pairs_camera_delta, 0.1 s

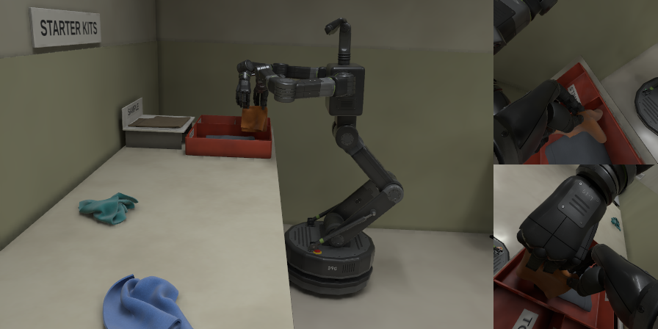R -3 -315 2411, -3 95 30, -3 29 -96, 5, tips 18 33 125, 25 53 126, 5 52 126, -12 47 121, -28 49 110. L 90 -310 2410, -3 96 29, -3 29 -96, 2, tips 13 -31 125, 24 -46 124, 5 -51 126, -13 -48 122, -27 -49 109. Base. Camera 602, 4 -96 -29

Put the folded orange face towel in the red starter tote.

R: position x=+1 y=+6 z=+24 rotation rx=+0.0 ry=-0.1 rz=-0.1 grip=-5 thumb thumb_x=+0 thumb_y=+23 thumb_z=-8 index index_x=-5 index_y=-15 index_z=-6 middle middle_x=+0 middle_y=-7 middle_z=-3 ring ring_x=+0 ring_y=+0 ring_z=+0 little little_x=+0 little_y=+0 little_z=+0 | L: position x=+0 y=+5 z=+25 rotation rx=-0.3 ry=-0.2 rz=-0.2 grip=-2 thumb thumb_x=+4 thumb_y=-25 thumb_z=-9 index index_x=-5 index_y=+10 index_z=-5 middle middle_x=+0 middle_y=+9 middle_z=-4 ring ring_x=+0 ring_y=+1 ring_z=-1 little little_x=+0 little_y=+0 little_z=+0 | base forward=+0 left=+0 turn_left=+0.0
